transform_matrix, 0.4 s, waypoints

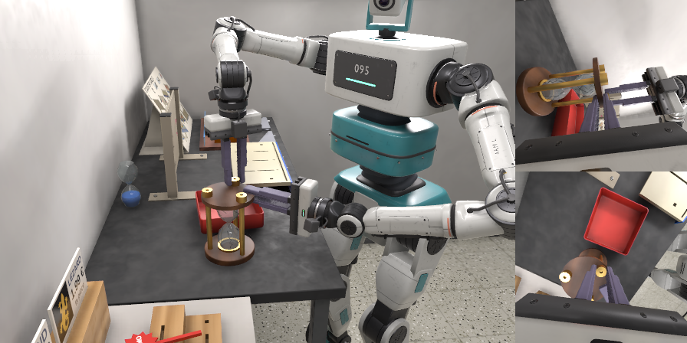R 482 -77 184, 0 0 -100, -99 15 0, 24. L 472 -24 161, 45 -89 0, 0 0 100, 10. Base. Camera 977 748 645, -51 -75 -42, -83 56 0
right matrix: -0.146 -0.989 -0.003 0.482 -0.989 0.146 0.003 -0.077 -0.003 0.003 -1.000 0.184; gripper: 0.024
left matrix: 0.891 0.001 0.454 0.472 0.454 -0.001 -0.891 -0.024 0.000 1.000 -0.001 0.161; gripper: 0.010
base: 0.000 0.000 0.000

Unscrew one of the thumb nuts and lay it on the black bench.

right matrix: 0.675 -0.738 -0.005 0.482 -0.738 -0.675 0.000 -0.077 -0.004 0.004 -1.000 0.184; gripper: 0.000
left matrix: 0.891 -0.001 0.454 0.472 0.454 -0.001 -0.891 -0.024 0.001 1.000 0.000 0.162; gripper: 0.001
